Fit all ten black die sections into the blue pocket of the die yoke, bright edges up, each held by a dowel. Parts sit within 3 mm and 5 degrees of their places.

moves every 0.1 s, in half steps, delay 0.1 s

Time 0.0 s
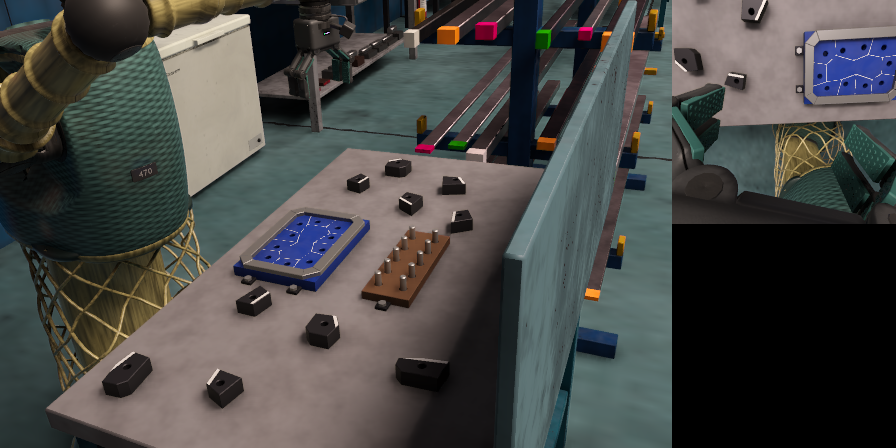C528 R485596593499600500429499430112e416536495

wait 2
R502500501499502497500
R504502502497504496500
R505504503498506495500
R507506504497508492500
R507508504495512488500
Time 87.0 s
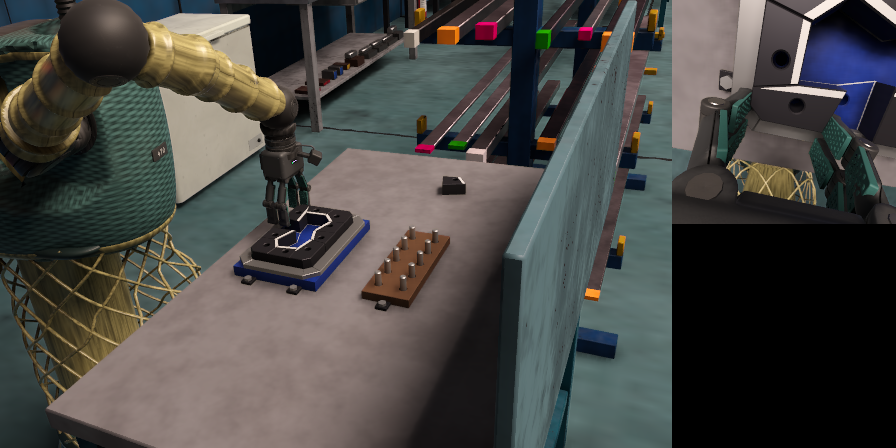C528 R463655573500600500450500414070e419540477

R499502502500500500507
hold
R500500500
R500496500
R500488500
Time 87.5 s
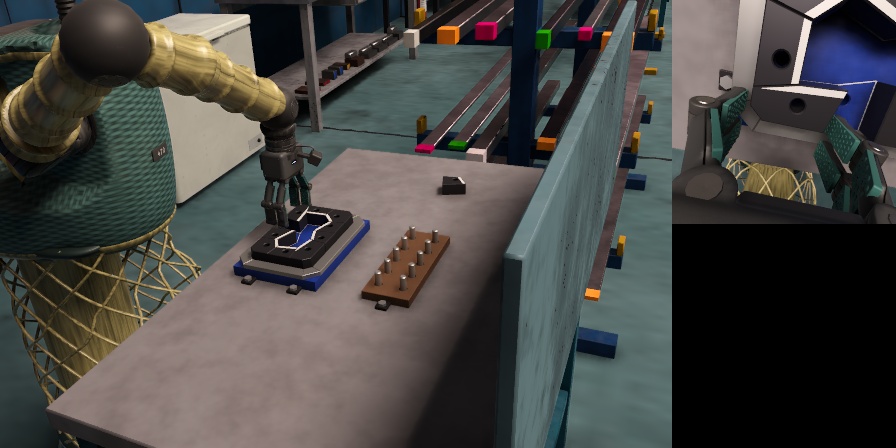C528 R463655574500600500450500414077e419540477

R500478500
R499464502e483490494
R503456504500496500500e483488494
R517468506500488500500e498492504
R536486517499478502486e520504513
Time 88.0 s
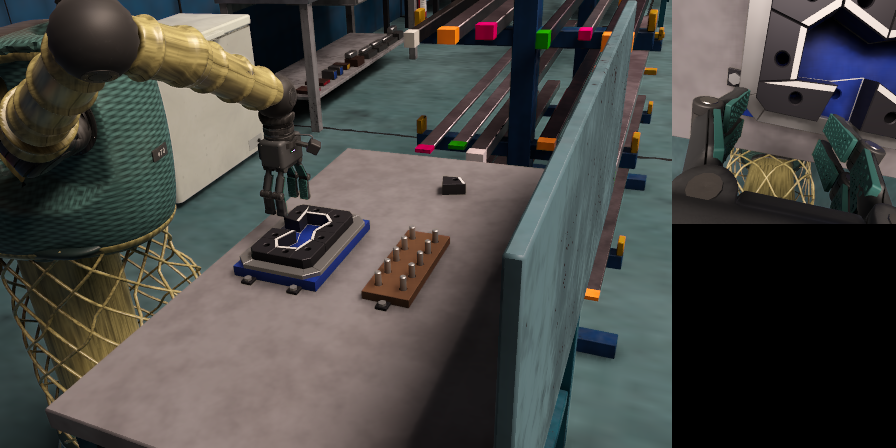C528 R463648574500600500451500413077e416538476

R566496529499462502500e544520527
R592498540500446500500e561528538
R606502548500434500500e572534548
R614502550501430498500e573540551
R616502551501430498500e569544554
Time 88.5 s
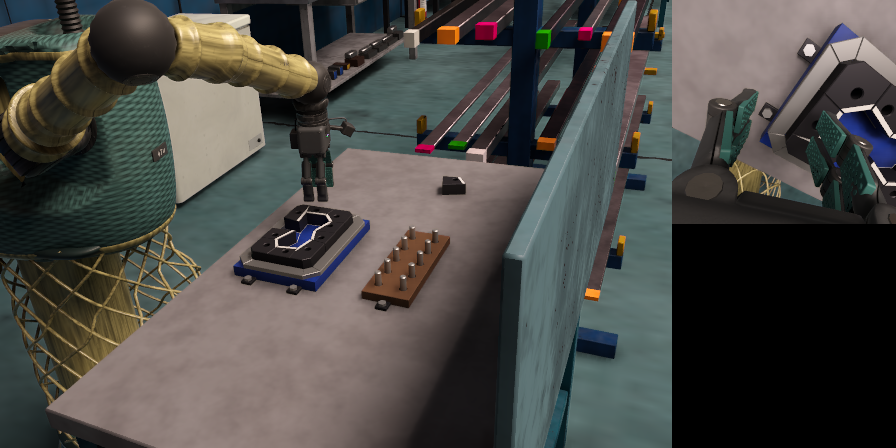C528 R483646582499600500491500400063e429543485

R616500551501430498500e567546557
R616500551501428498500e565546561
R616500551499428497500e564548564
R616502551499428497500e561548570
R616502551501430498500e556548574
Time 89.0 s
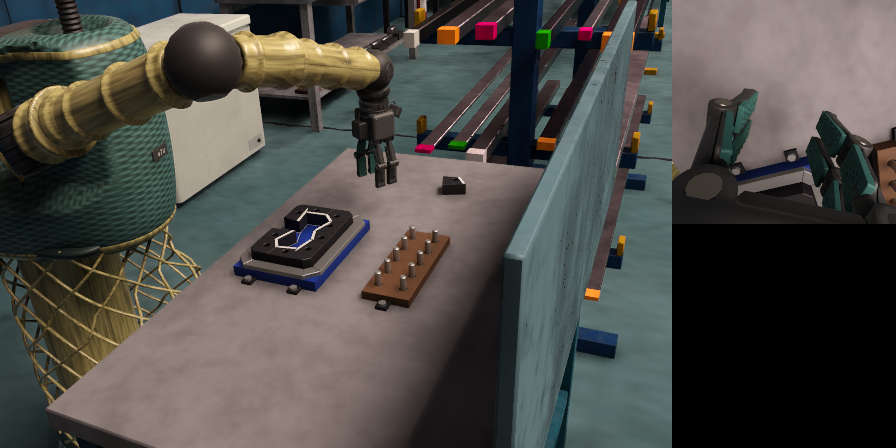C528 R515646596499600500556501417063e448556501

R616500551502430496500e554548579
R614502550500430496500e551550585
R609510547500434496500e546550589
R595520542499440497500e537548585
R570534529499456497500e527542566
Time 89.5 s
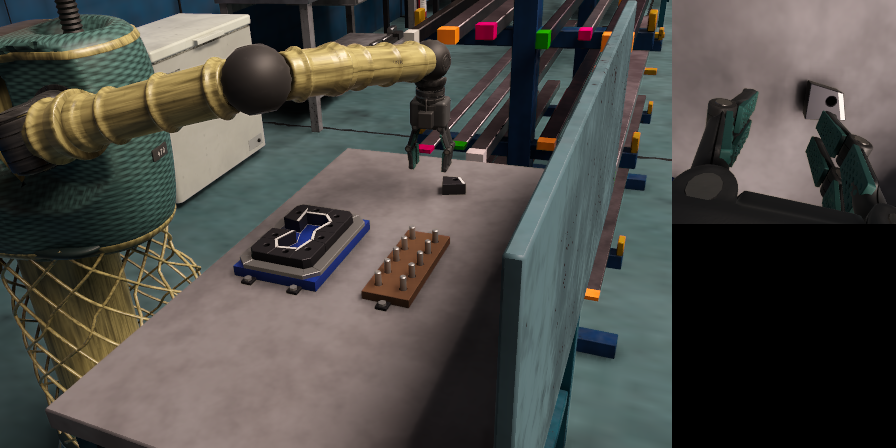C528 R546647609499600501595501469063e463570524

R543544517500474496500e518538539
R519546507500488496500e511532517
R504542500e505522503
R500528500e503514499
R499512502
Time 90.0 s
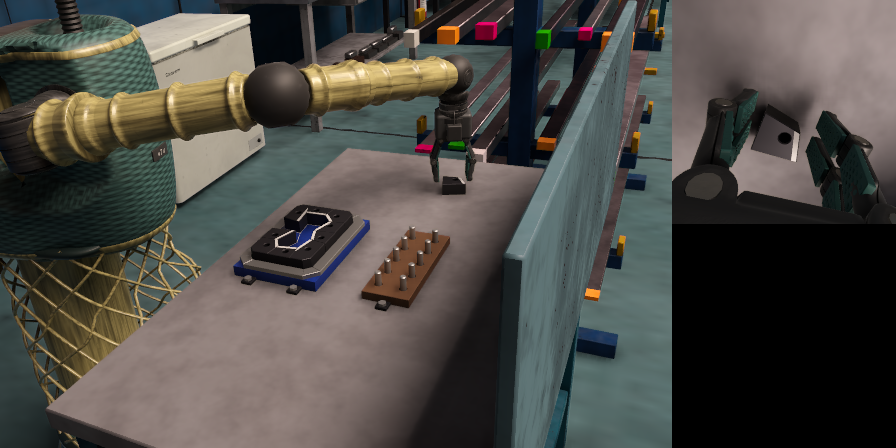C528 R557658613500600500600500492063e468580534

R500504500
hold
R500500500
hold
hold
R499498502
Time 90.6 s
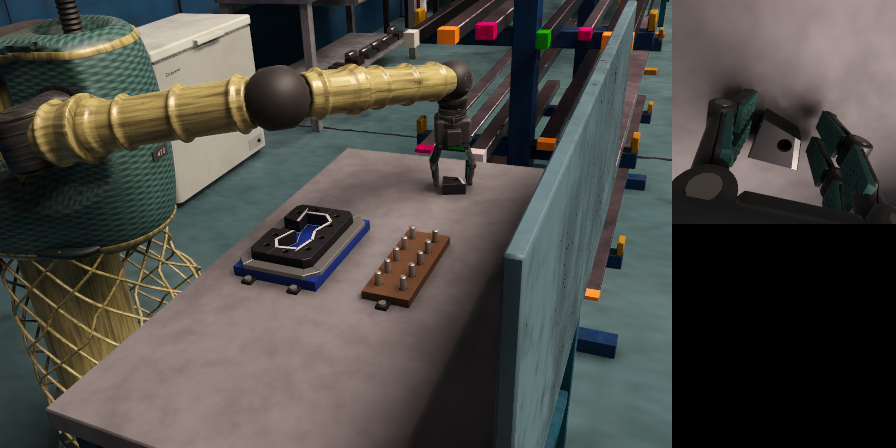C528 R557660614500600500600500492063e468581534

R499498502500500500473
hold
R499500502
hold
R499498502
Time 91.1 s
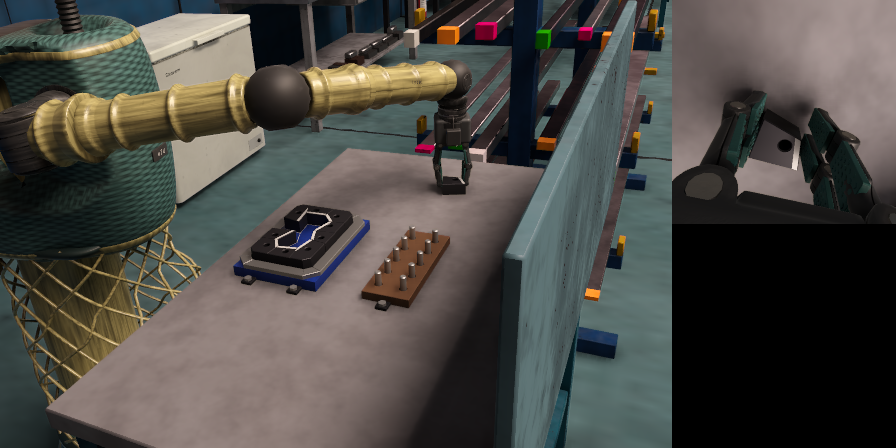C528 R557659614500600500600500492047e468581534

R496490498
R488476494502502501500
R464450479500504500500
R440432464499504502500e471448433
R413428451499506502500e459446409
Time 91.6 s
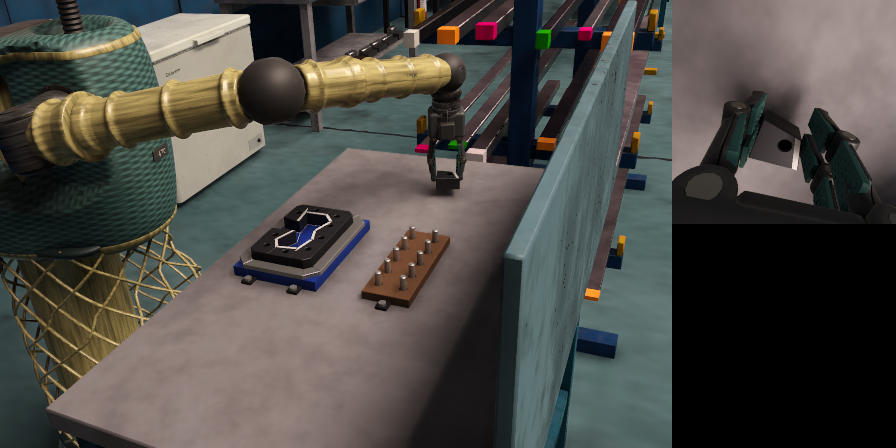C528 R551653611500600501600500490047e466576530

R398442441499508502500e448446397
R391466437499510502500e443456396
R389486436499510502500e442468403
R389496436499508502500e440476406
R389496436501508503500e438478412
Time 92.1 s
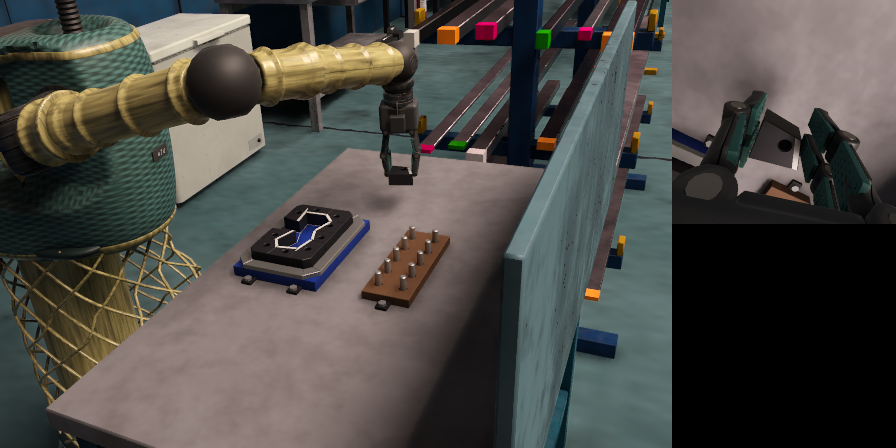C528 R523643595501600501598499482047e452564503

R386496437501510503500e432480413
R386496437499510502500e429482419
R389498436499510502500e428486422
R389498436499510502500e424490425
R389498436498508504500e420494428
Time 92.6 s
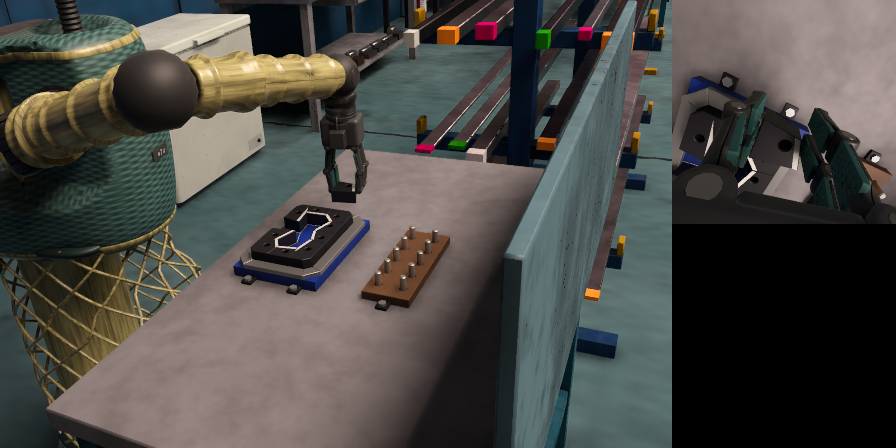C528 R492643577501600501596499473047e432559479

R392498440498508504500e419496431
R404500446499508502500e422502437
R422506455499506502500
R449510472499504502500
R475510487
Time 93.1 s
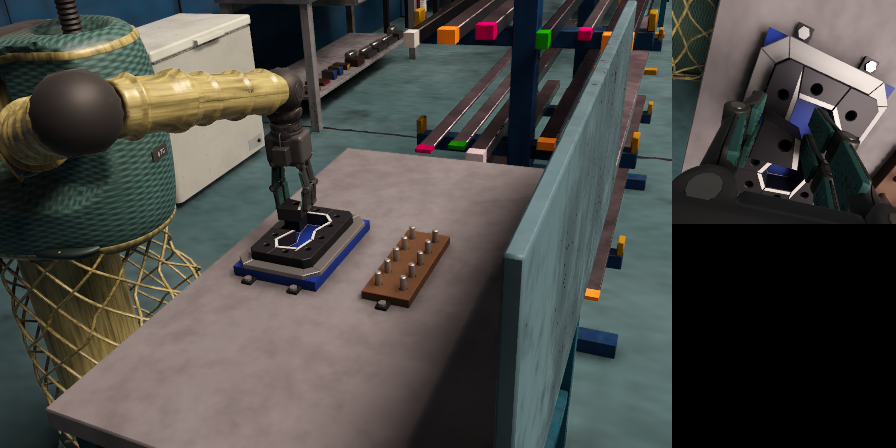C528 R467644563501600501594500467047e411559461

hold
R497500501
hold
hold
R500498500
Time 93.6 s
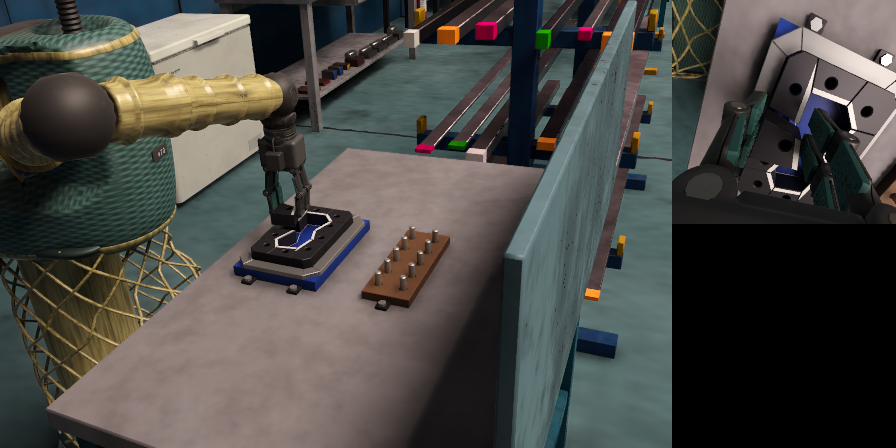C528 R465645562500600501594500466047e409559459

R500500500499502502500
R500502500
R500506500
R500508500
R499508502
R499508502498500499500
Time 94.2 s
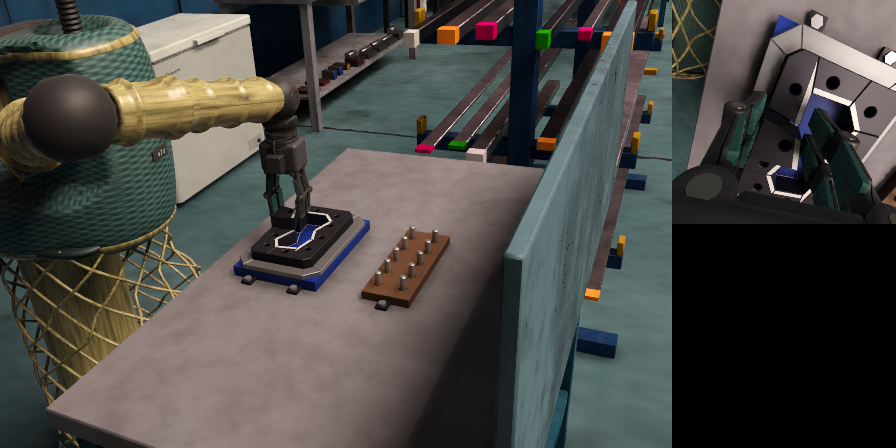C528 R465647562500600501594501465047e409560459

R499508502
R499508502
R500508500
R500508500e504512497
R500508500
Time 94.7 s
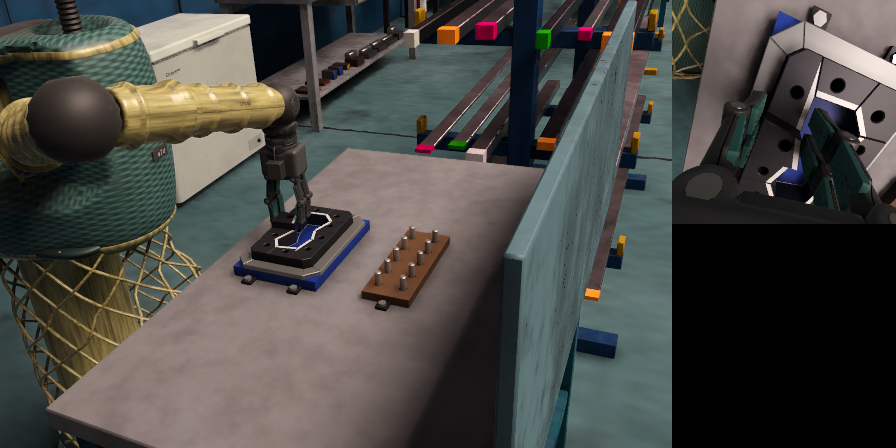C528 R465650562500600500594500465047e410561459

R499508502
R499508502
R499508502
R500504500
R500502500
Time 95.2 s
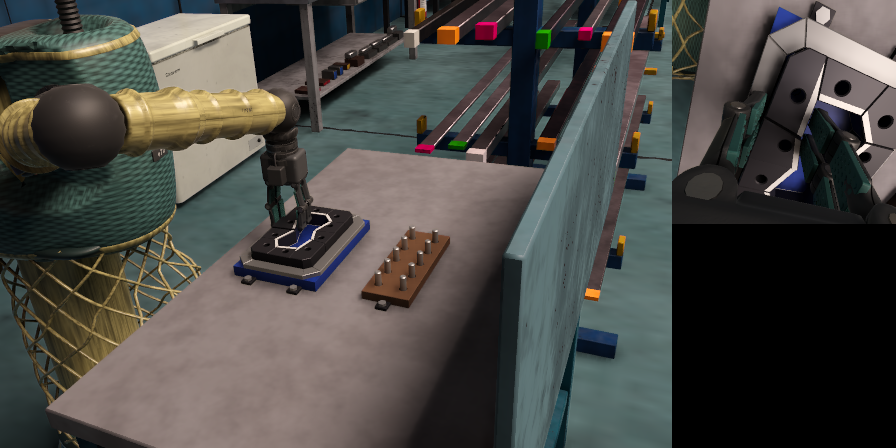C528 R465653562500600500594500465047e411563459

hold
hold
R500500500500500500510
R500500500500500500507
hold
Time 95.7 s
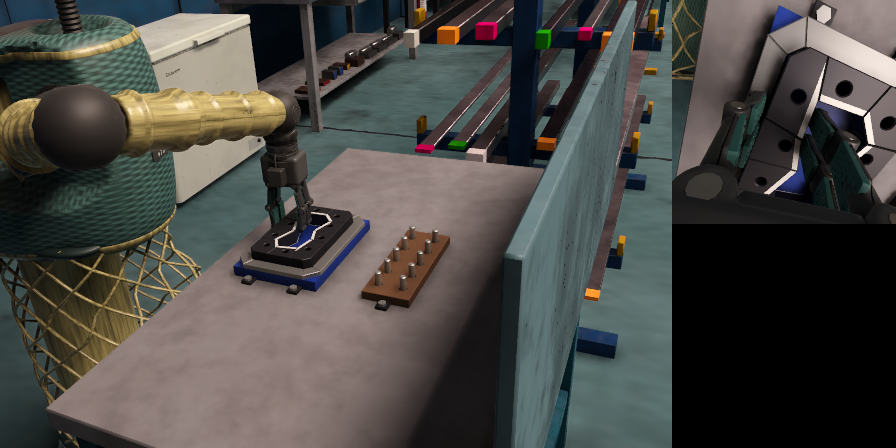C528 R465654562500600500594500465048e411563459

hold
R499498502
R499490502
R500478500
R500464500
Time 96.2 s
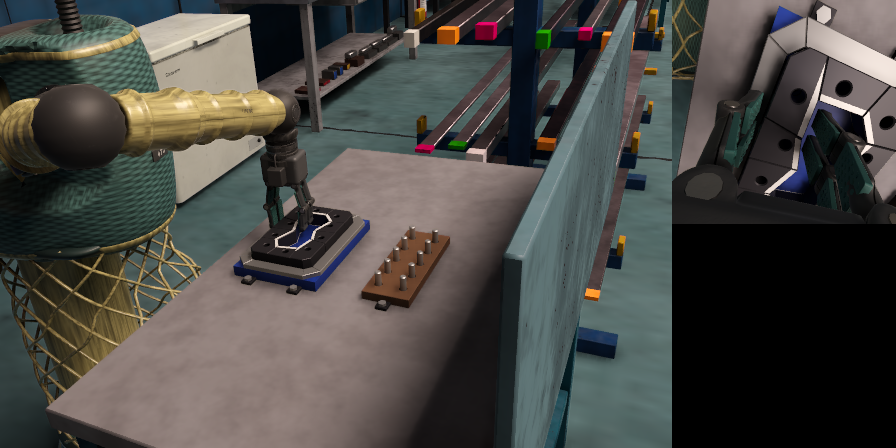C528 R465653562500600500594500465054e411563459

R507460499500504500500e491486500
R525474495500516500500
R547492488499530502470
R578500479500548500500e520498515
R599500474500562500500e528502519
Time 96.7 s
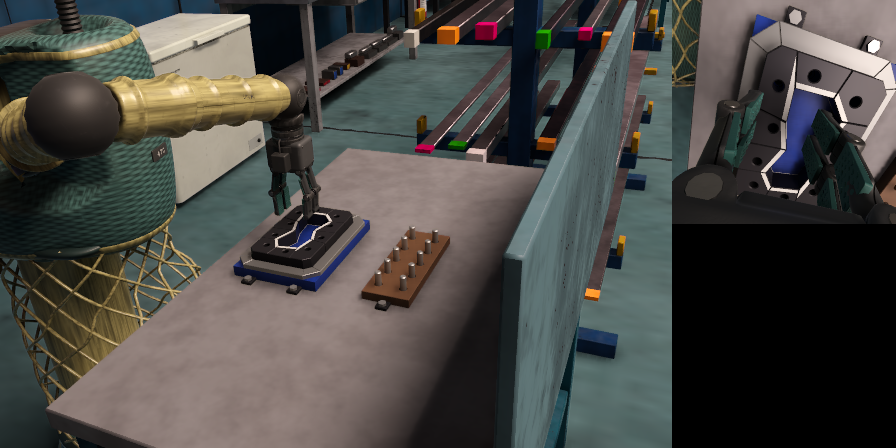C528 R470646560500600500589500454053e410559460

R609500471500570500500e535500525
R615500469498572499500e537496528
R615500469498572499500e540498532
R615498469499572497500e543498535
R616500467499574497500e543498538
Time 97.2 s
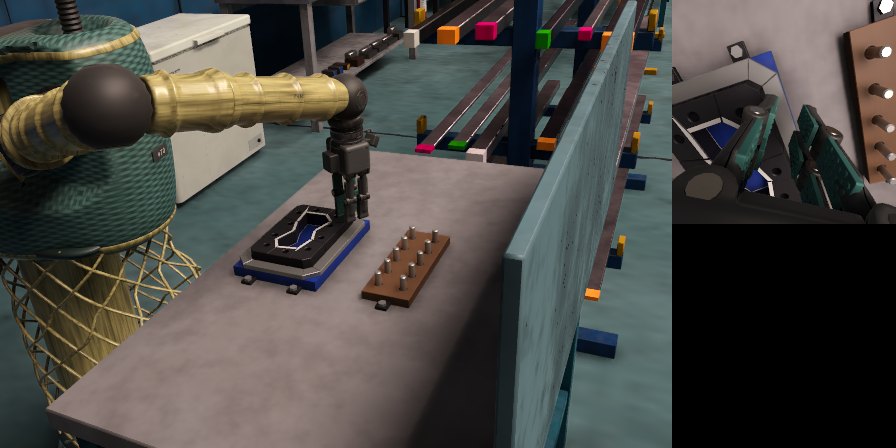C528 R500646552499600500543501410024e420559467

R615500469499574497500e548502543
R614500471499572497500e549504545
R609502473499568497500e548506547
R591508477499556497500e543510543
R566516482499542497500e534514531
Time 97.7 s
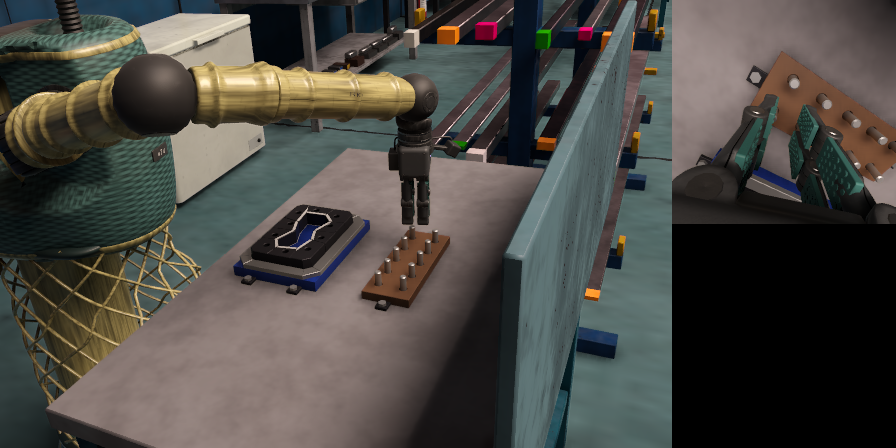C528 R531646544499600500476500403024e434560479

R538526488499524497500
R515532497499510497500
R504526500
R499514502
R499506502
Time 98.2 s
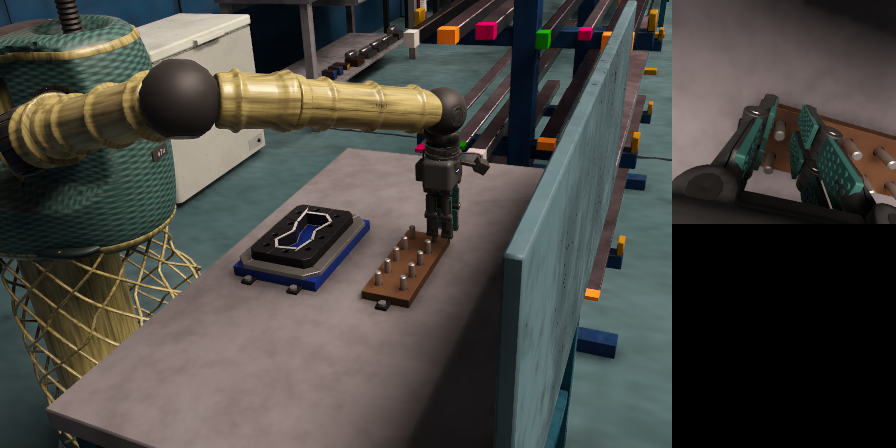C528 R541653541500600500456500410024e439564484

hold
R500500500
hold
R500498500500500500476
hold
R499500502
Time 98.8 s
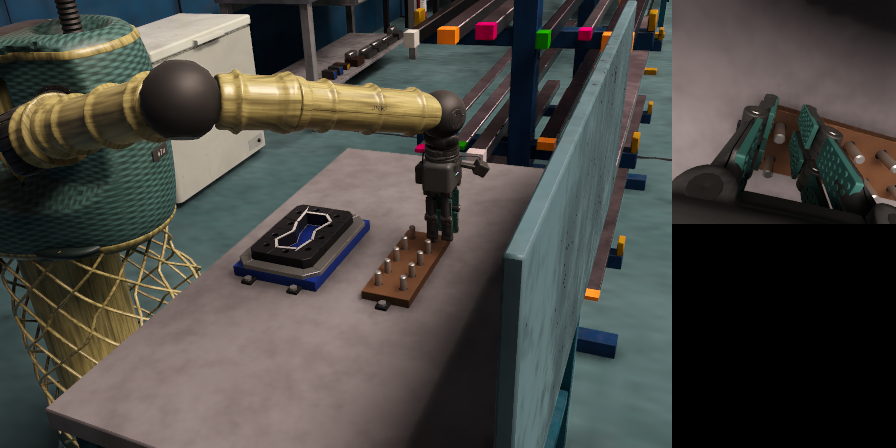C528 R541653541500600500456500410023e439564484

hold
R499498502
R500488500
R499474502e496494498
R495452502e490482497
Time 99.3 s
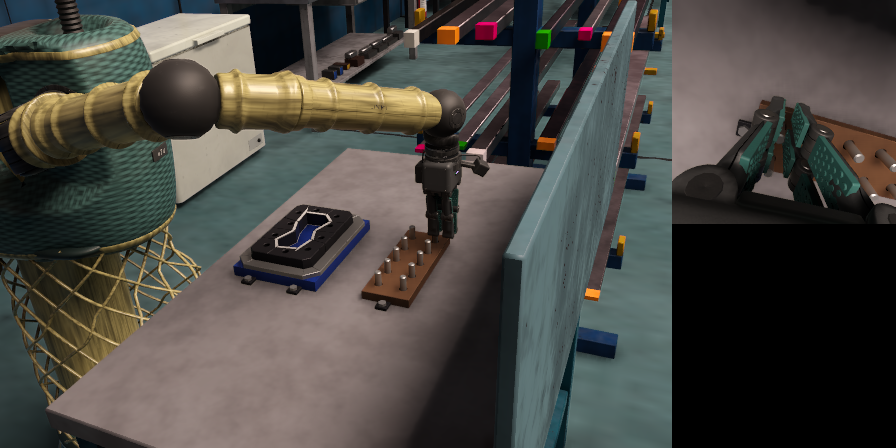C528 R541653541500600500456500410010e439563484

R484436505e484468496
R458438516e473462486
R429454529e463462476
R403478540e455466470
R384494546e453470469
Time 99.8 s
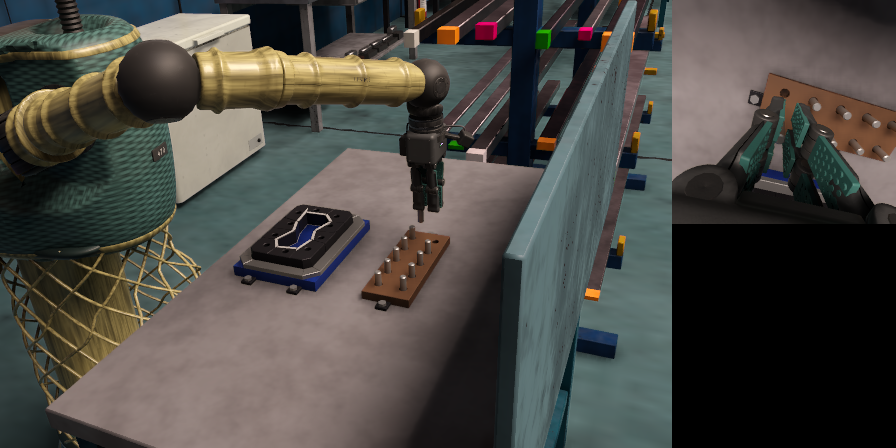C528 R532639544501600500456500410010e432555480

R376500549e453474469
R380498549e457476474
R392502543e465482480
R409506536e475486487
R442510524e488494494
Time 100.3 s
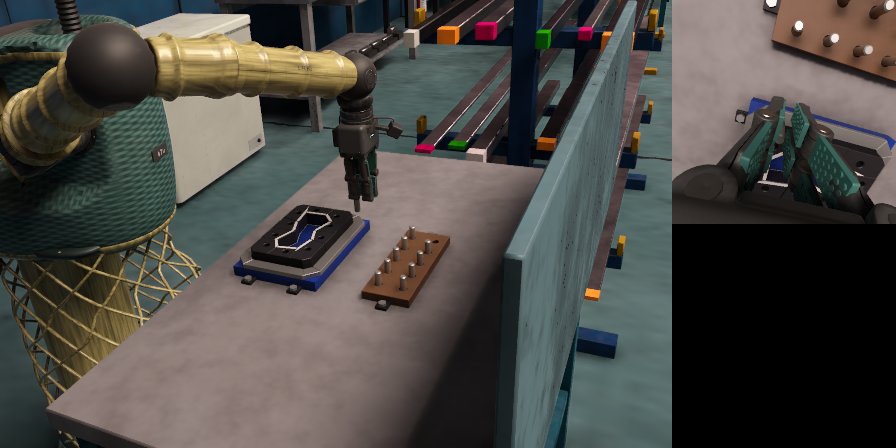C528 R500638557501600500456500410010e420547473

R471512512e497502496
hold
hold
R499500502
hold
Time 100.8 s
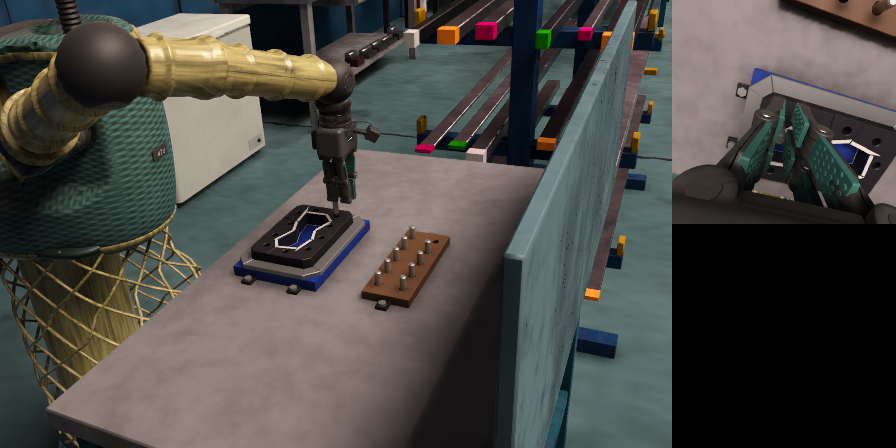C528 R492640560500600500456500410010e418547472

hold
hold
R502504501
R502508501
R502514501
R500516500
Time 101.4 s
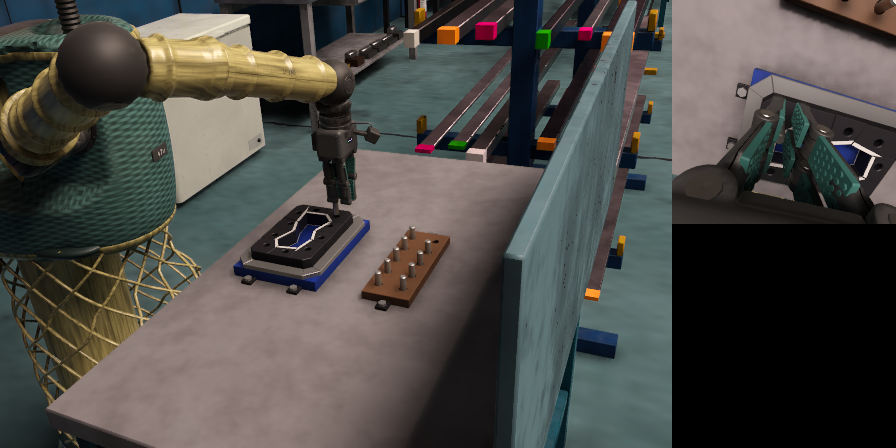C528 R492641560500600500456500410010e419547472

R500520500
R499526502
R501532503e511516501
R501536503e512520499
R502534501500500500500e510518498
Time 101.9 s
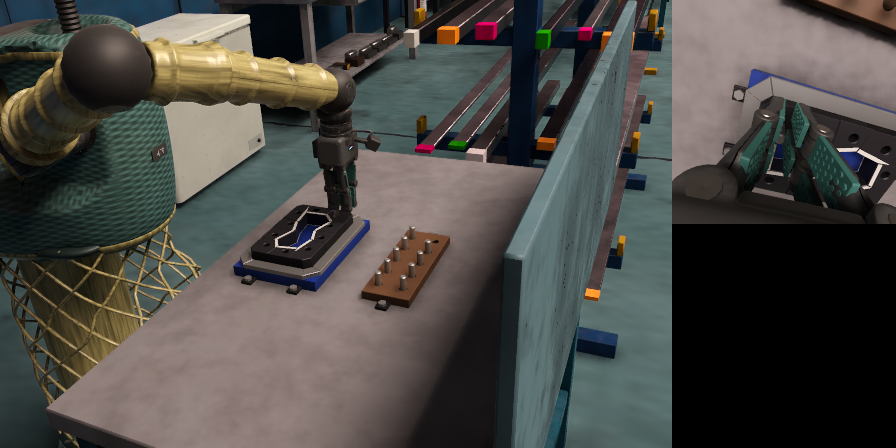C528 R492645560500600500456500410010e420549472

R500528500500500500510
R500516500501500498508
R500500500499500497500
R497476501
R496464503499500497500
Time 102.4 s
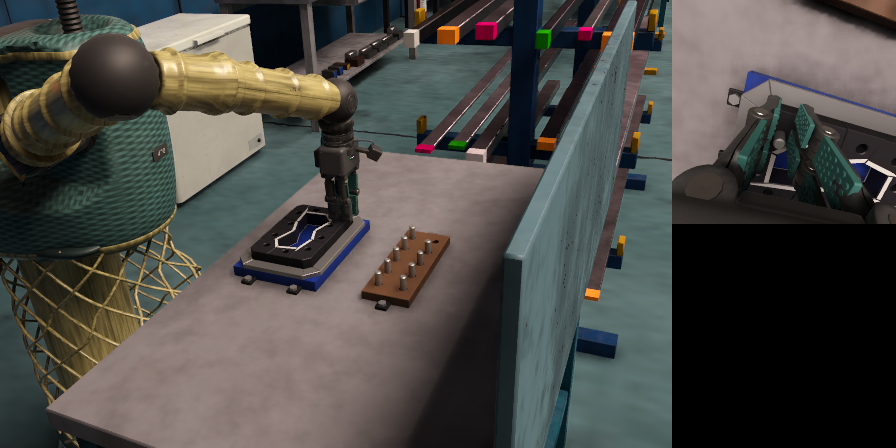C528 R492650560500600500456500410018e422551472

R499474502499500497500
hold
hold
R500500500500500500482
hold
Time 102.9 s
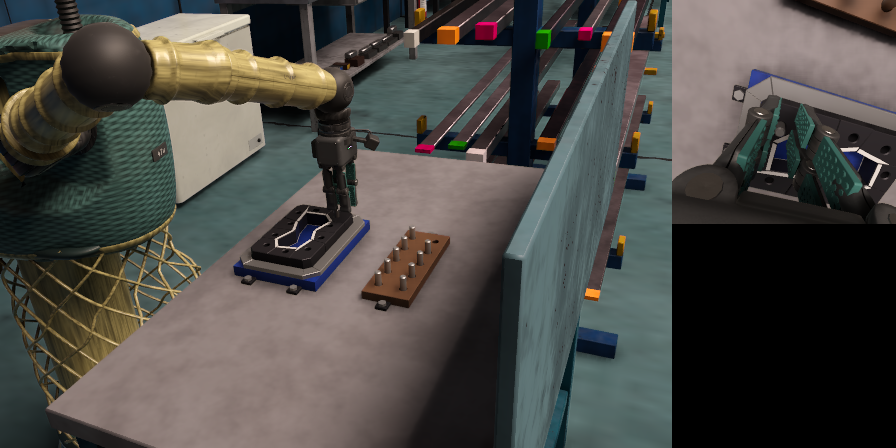C528 R492645561501600499456500410018e420548473

hold
hold
R499502502
R499508502
R500514500e505512498
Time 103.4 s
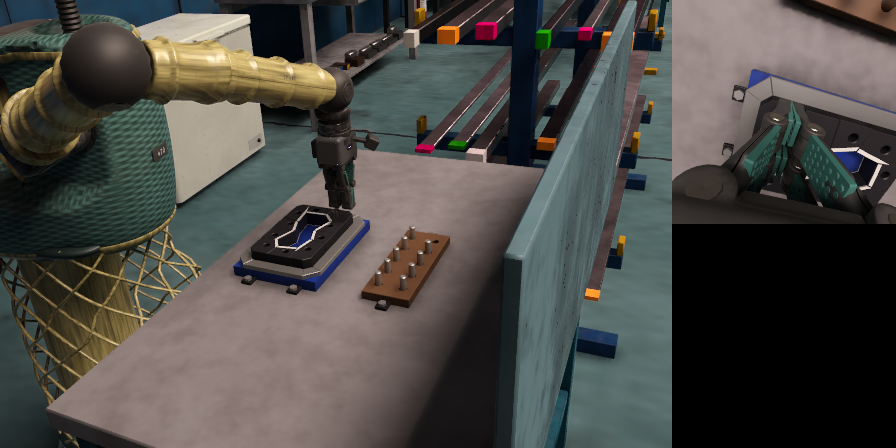C528 R492645561501600499456500410000e420548472

R502520501e506514496
R500524500e507512499
R500534500e509514500
R501538498e509516500
R501536498e509516500
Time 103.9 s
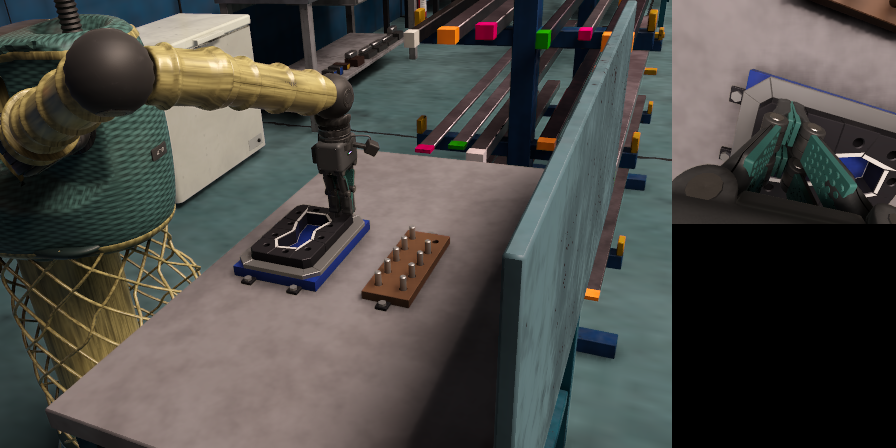C528 R492648561501600499456500410000e421550472

R501542498
R501546498
R501550498
R501550498
R501552498
